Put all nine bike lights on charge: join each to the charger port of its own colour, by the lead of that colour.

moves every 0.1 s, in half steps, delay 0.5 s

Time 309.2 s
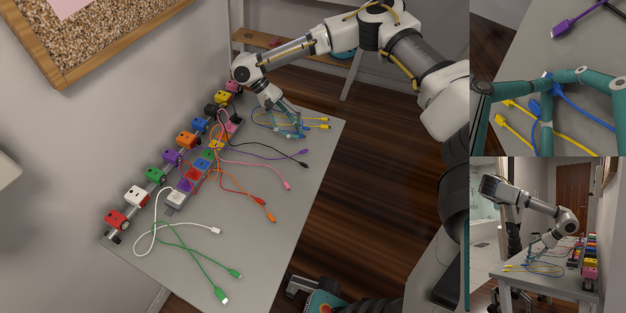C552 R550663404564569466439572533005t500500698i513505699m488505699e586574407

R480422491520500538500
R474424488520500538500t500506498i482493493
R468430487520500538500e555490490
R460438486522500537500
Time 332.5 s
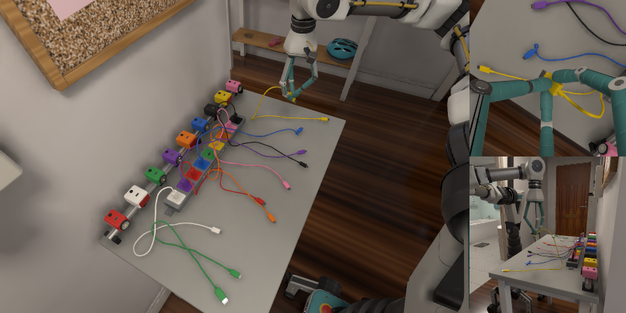C552 R538627409500600501407500536005t500499697i513505699m488505699e629569403

R439548497515508534500
R445546500515506530500
R458538500512506527500
R467530499511504521500
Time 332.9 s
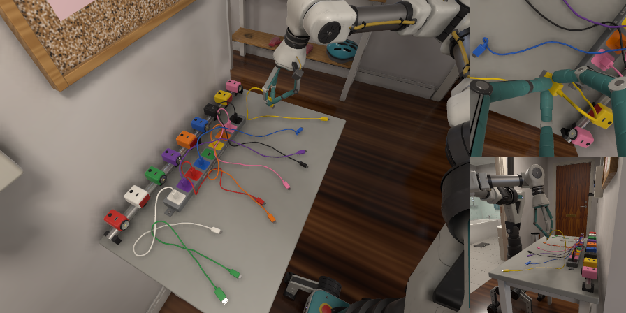C552 R523633408479597510411477540005t500499698i513506699m488505699e630572402

R482516499t500501500
R492508497
hold
R500498498500500502500
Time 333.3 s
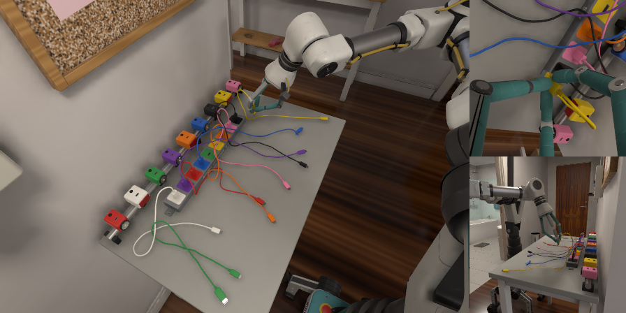C552 R511641409461590521420456541005t500499698i513506699m488505699e630575402

hold
hold
Ri480496492
hold
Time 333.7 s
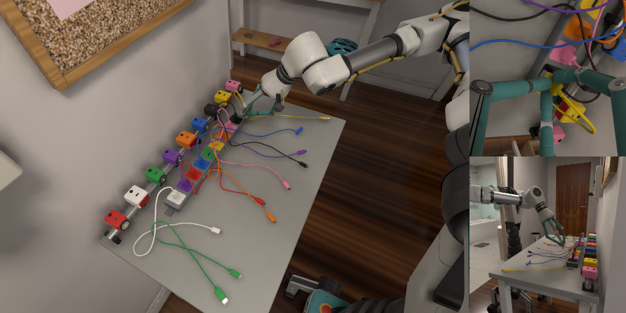C552 R506645409454585525425448541006t500499698i513506699m488505699e630576403

Rm520497492
hold
hold
hold
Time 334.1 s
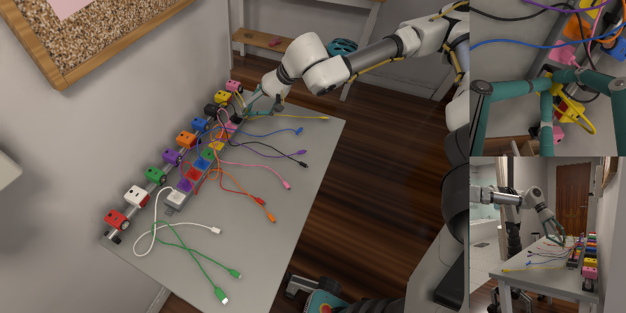C552 R506645410453585525426447541006t500499698i513506699m488505699e630577403

Rt500501500
hold
hold
Rm520497493
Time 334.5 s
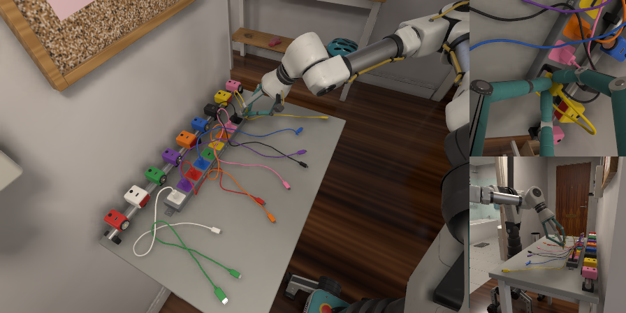C552 R506645410453585525426447541006t500499698i512505699m488505699e630577402

hold
R500508500502500502500i479496493
R501524506503500504500
R499546508508500511500
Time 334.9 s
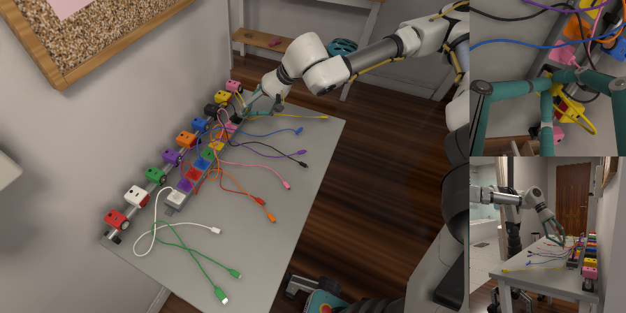C552 R506645410453585525426447541006t500499698i512505699m488505699e630577402

R497560508511500521500
R495566505514500524500
R494562501514500526500e519528491
R492552499511500519500e508520497
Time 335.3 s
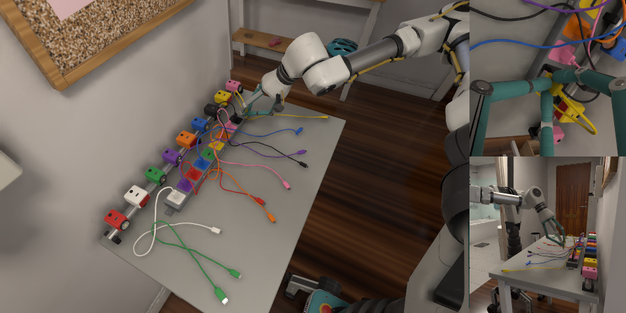C552 R506645410453585526426447540006t500499698i512505699m488505699e630577402

R492542499e500516498
R490524501503498506500
R492512501
R494502503
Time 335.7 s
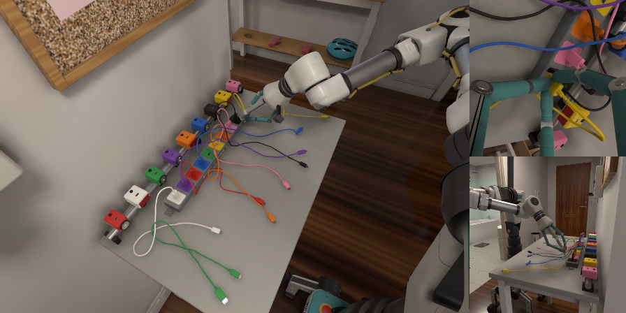C552 R504654412446579530431438538006t500499698i512506699m488505699e633580402

hold
hold
hold
hold
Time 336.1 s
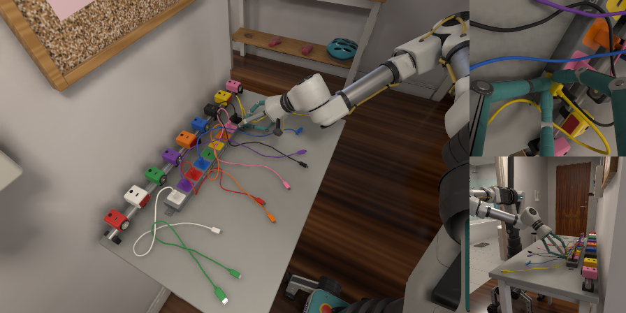C552 R503662413440572533436431535006t500499698i512506699m488505699e632583402

hold
R494494501i483496494m517496495
R492492501t500501500i493499498m507499498
R490488503t500499500i500501500m500501500
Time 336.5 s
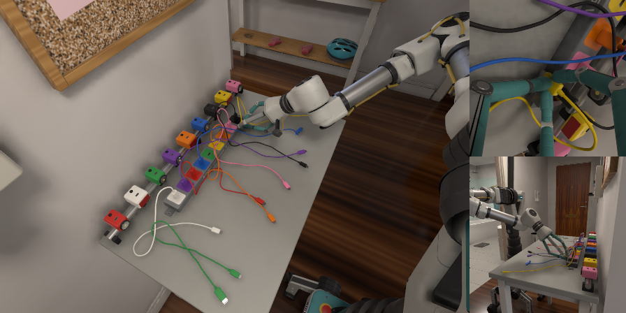C552 R502662413439572533437431534006t500499698i513506699m488505699e632583402

R488488504i501501500m499501500
R487486506500500498500t500499500i501502500m499502500
R485486506499500494500t500500499i501502500m499502500
R483486509494500487500t500498499i503503500m497503500
R479486509489500479500t500493500i504503500m496503500
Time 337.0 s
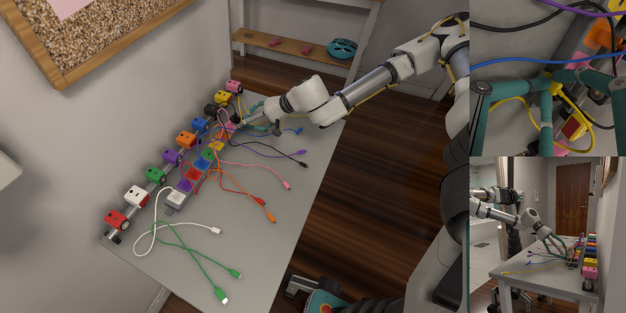C552 R502662413439572533437431535007t500498698i513505699m487505699e632583402

R479488511486500474500t500493500i502502500m498502500
R479490509486500472500t500498500i497500500m504499500
R486492504489500479500t500499500i495499500
Ri496498500m505498500
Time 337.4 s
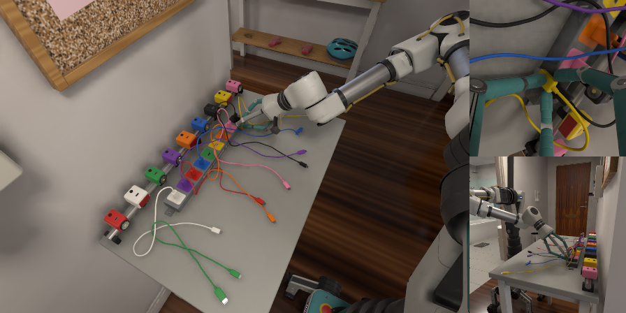C552 R501661414441574532435433535015t500490699i515507699m485507700e631582402

Rt500501500i496498500m505498500
Ri496498500m505498500
Ri496498500m504497500
Ri496498500m504497500
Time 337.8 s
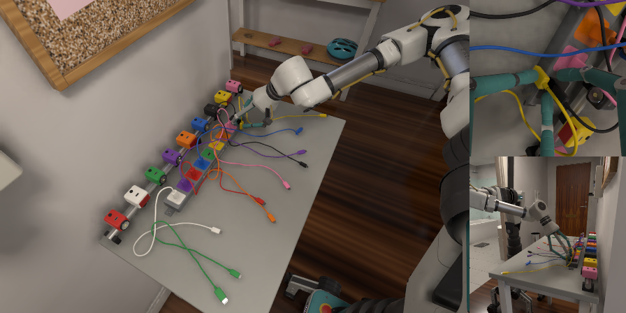C552 R499660415452584526426446540024t500480700i516509699m485508700e623580405

R498498498i496498500m504497500
Ri496497500m505498500
Ri496497500m504498500
Ri496497500
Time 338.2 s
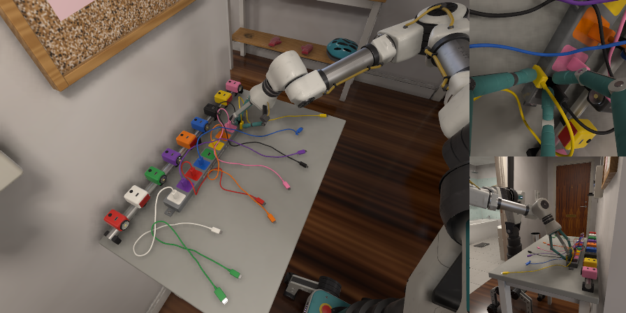C552 R498660415455586524425449541016t500479700i511506699m491505700e620579405

Rt500506498i494497497m506497497
Rt500509497i491496495m510495495
hold
hold
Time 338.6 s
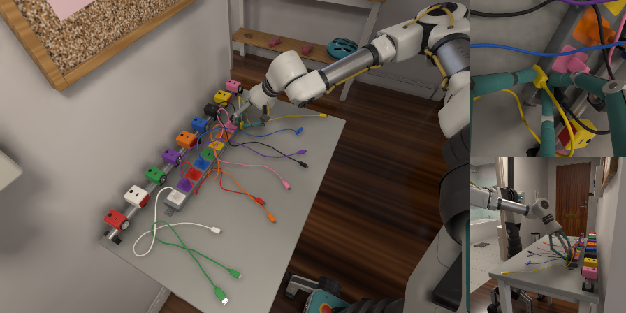C552 R498660415455586525425449541009t500479700i506503700m496502700e620579405

Ri492497497
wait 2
R498496498
R499496496
R501494496
R510480488500500498500
R519462481497500496500
R529438465495500491500
R531422449492500487500i491496497
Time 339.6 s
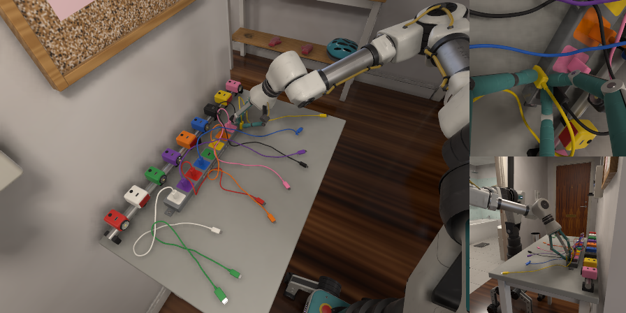C552 R498660415455586524425449541006t500480699i505502699m497501699e620579405

R524410432491500483500t500507498i489495496m511495495
R512410419491500481500t500509498i488495495m512494495
R487418409491500479500t500510497i487494494m514493494
R460434409489500479500t500511497i485493494m515492493
